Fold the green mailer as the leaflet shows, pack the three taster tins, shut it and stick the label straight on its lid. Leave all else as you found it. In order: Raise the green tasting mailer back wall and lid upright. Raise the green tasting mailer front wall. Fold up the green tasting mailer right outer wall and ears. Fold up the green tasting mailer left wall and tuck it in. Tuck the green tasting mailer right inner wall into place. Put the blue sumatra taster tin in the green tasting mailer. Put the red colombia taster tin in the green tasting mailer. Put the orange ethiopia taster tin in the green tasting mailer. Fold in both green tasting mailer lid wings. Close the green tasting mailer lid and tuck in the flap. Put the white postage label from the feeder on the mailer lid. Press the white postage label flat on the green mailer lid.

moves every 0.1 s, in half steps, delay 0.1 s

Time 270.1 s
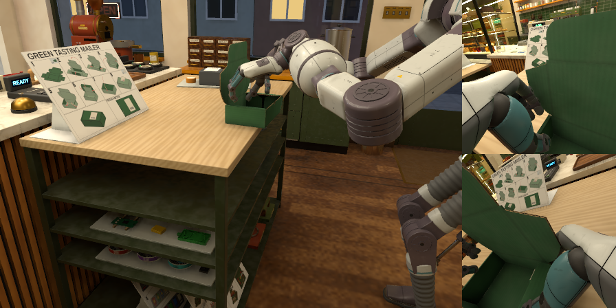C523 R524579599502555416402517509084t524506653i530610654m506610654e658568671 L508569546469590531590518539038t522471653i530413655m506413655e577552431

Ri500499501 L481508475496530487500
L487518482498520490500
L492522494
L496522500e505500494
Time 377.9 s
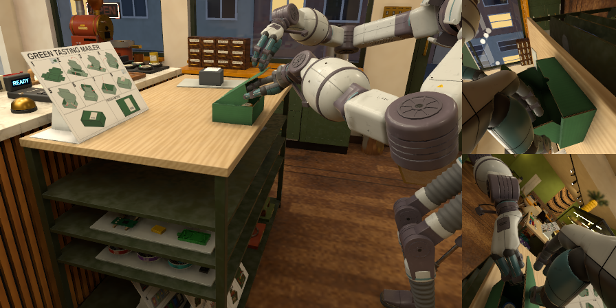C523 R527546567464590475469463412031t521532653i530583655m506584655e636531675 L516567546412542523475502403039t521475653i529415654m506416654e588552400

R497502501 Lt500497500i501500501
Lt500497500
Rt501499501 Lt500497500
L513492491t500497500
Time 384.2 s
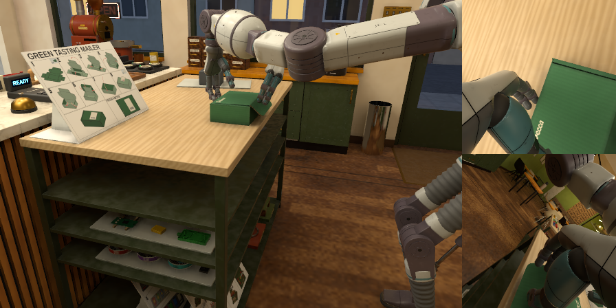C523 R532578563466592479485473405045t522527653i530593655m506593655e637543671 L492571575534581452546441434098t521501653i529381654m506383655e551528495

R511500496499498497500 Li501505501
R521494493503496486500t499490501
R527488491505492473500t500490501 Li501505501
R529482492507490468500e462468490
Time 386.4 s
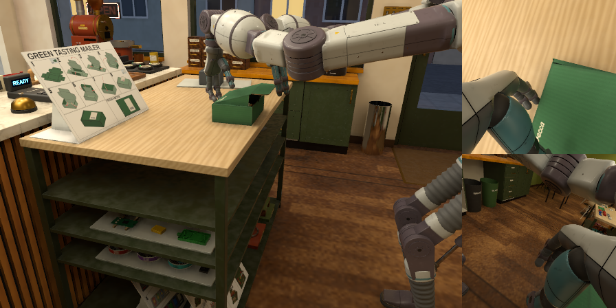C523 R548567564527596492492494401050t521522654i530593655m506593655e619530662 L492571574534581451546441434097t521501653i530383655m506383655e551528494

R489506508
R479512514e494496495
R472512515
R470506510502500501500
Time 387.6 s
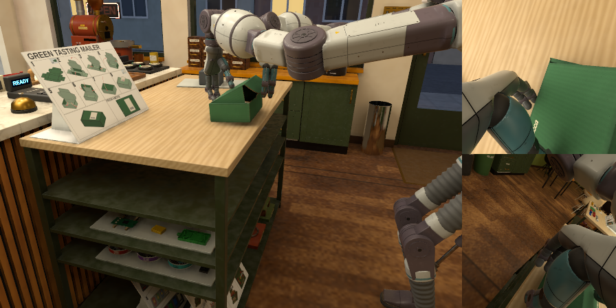C523 R534570569495600502494502400049t525524653i530593655m506593655e619527664 L492571574533581452547441434099t521501653i528380654m506383655e551527494

R484504505506500523500t492498500 Li503509501
R482504504506500523500t492498499
R479504505508498529500t492499499 Lt501497501i502508501
R479506507508498533500 Lt501495501i502507501
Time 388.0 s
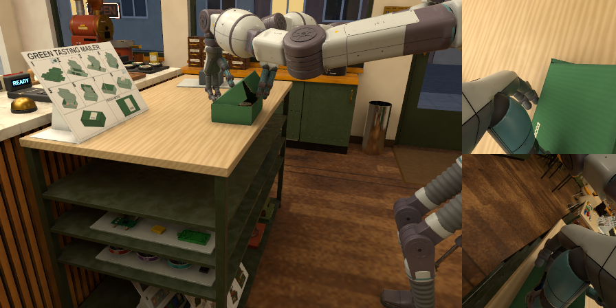C523 R530571569479597506493505400050t522523653i530593655m506593655e622527666 L492571574534580451546440435101t520505652i530384655m506383655e551527494

R486502506505498525500 Lt502493501
hold
Lt503491501i502504500
Lt503491502i501503501
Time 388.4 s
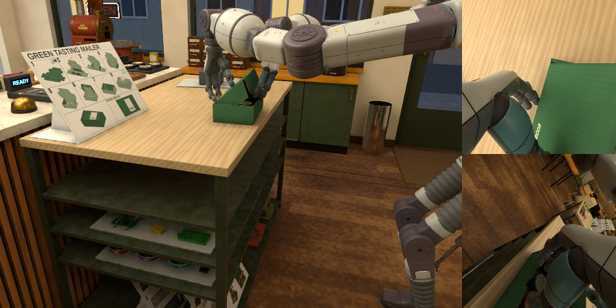C523 R527572570466593509492507401050t520523653i530593655m506593655e625528668 L492570574534580451546440435100t520505652i531386655m506383655e551527495

Rt496499500 Lt504490502i501502501
Lt504490502
R497496501499498493500 L504508497500498500500t504490501i501502500
R498496504496494480500m500499499 L504510496499492497500t502494501i499500500m500501500
R496494503495492470500t496500499 L505512494501490498500t502493501i499502500m500502500
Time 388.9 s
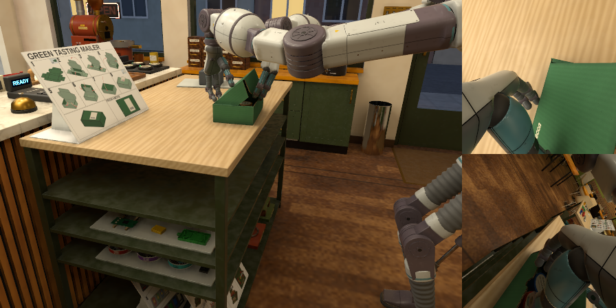C523 R528572571467594509493507400050t520522653i530593655m506593655e625528668 L492570574535579450546439435098t520503653i531384655m506383655e551526495

R495492502492494467500e465490476 L505512494505492503500
R494492499494498472500t497500499e469490478 L505510494508492506500i500503500m500502500
R494494499496500482500m500501501e479492485 L507512495512492508500
R496494500499500497500t497500500 L507510495511494510500t502494501
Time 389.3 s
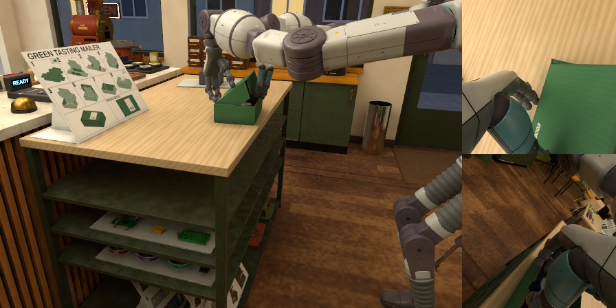C523 R528572571486599503497502400049t521523653i530593655m506592654e619527664 L493571574537580453550440437097t519502653i529385655m506385655e551528493

R497496501504500511500 L509512496512498511500t502495501i501501500
R502500501506500523500 L508508497513498509500t502497501
R504504500510500530500 L508508497512498508500i501500500
R504504500507500526500 L506508496508498506500t501498500m500499500
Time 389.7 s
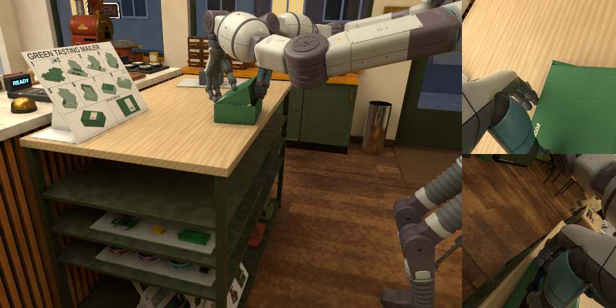C523 R528571571482598504497504400049t520523653i530593655m506594655e620526665 L494572573533585460555448435095t520501653i529385655m506386655e551532485

Rt499499501 Li501500500
L503506499
R497500501499498502500m499499499 Lt501499500
Rt499498500
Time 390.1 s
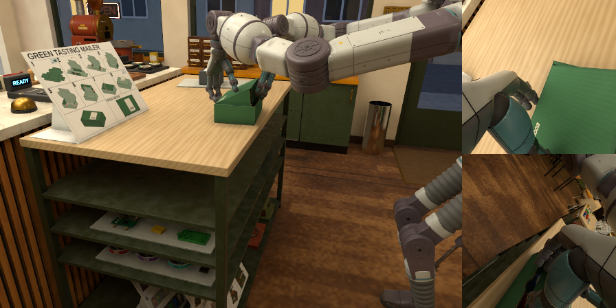C523 R528572571471595507496507400049t520524653i530593655m506594655e623527667 L494573573531587463557451434095t520501653i529384655m506385655e551534482

Lt501499500
R499500502499500502500t499498500 L503506499500498500500
R504502502504496511500 L504510496504492502500
R508504502505494521500t500498500m500499500 L507512490506484505500
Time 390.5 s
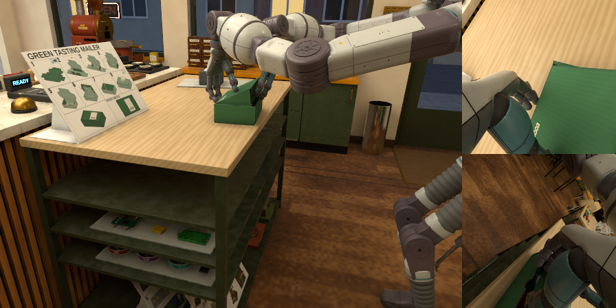C523 R528572571469595507497506400049t521523654i530593655m506594654e624527668 L494573573532587463557451434096t520501653i529384655m506385655e551534482

R513504502503494517500 L508514488509486509500
R513500500t498498499 L508512493511492510500i500500501
R513498497 L508512497511496510500
R515498496 L508512497511498510500
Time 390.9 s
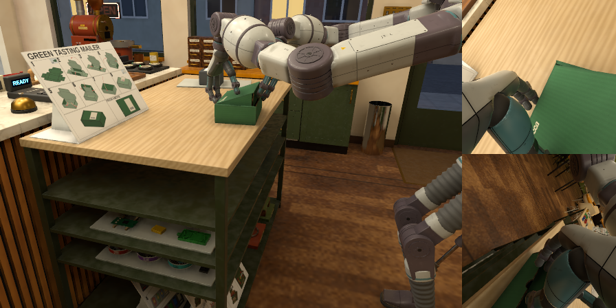C523 R530572571460591508500508400050t522522653i530593655m506593654e628528670 L495574572530590470564457436095t518500653i530384655m506385655e552538477

R521494497m499499500 L506512496509500509500i500501500
R524488497499502502500t498500500 L505508498509500509500
R517478502491512504500t500501500m500501500e526492520 L505504498509500509500
R504470511483522507500t501501500m501501500 L507508499508500506500
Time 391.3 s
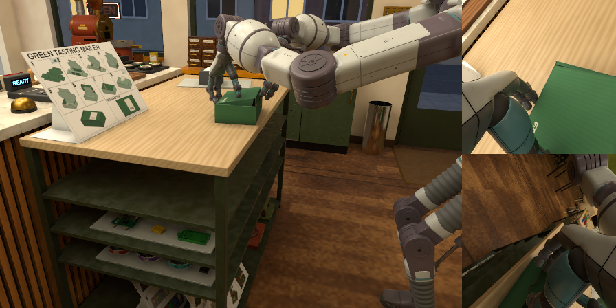C523 R534571570460591508499508400051t520521653i530593655m505592654e630528672 L496576572525594476567465434096t520501653i530384655m506385655e554542471

R487468516478526509500 L504506500504502504500
R476478517478524509500 L502506501503500504500
R454506515 L498506499504496504500
R444536514496506503500 L499506497506494505500m500498500
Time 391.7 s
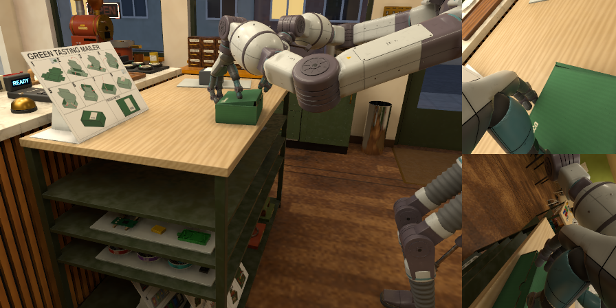C523 R532565572456590503483494402050t521522653i530593655m506593654e636528676 L496576572521595478568470433096t520501653i530384655m506385655e554543468

R456552507 L498506495
R480550504 L500506496504498502500t502499501i500499500
R497528501
R504512502t501501501 L502500501
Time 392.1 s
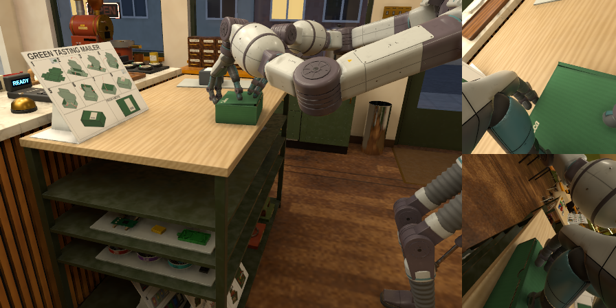C523 R524573574455589502480493402050t521522653i530593655m506593654e634533673 L496577572520596482570473434097t521501653i530384655m506384655e555545466

hold
hold
hold
Rt502500500
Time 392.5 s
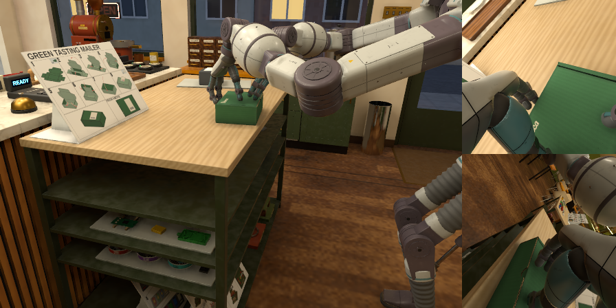C523 R524574574455589503480493402049t520523654i530593655m506593654e635534673 L496577572520596482570474434097t521501654i530383655m506383655e555545466

hold
R498504499 L497494501
R498506499 L490484502
R503488499t502500500 L485464504
R513456497e502476510 L482446504
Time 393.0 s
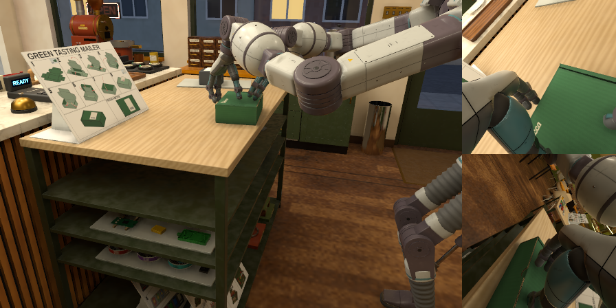C523 R524575574455589503480493402050t521523653i530593655m506593654e634534673 L495575572519596482570474434097t521501654i530383655m506383655e555544466

R523436512496508498500t500504500i500496500m500497500e514464521 L487428491500504500500t500499500i500501500m500503500
R536442536495520493500t499507500i500492500m500493500 L495418466504510502500t500495500i500504500m500507500
R542458559494532490500t499510500i500489500m500490500 L507428434505514503500t500492500i500508500m500510500e498474436
R544462565492536489500t500511500i500494500m500489500 L516450412505516503500t500490500i500509500m500511500e508488410
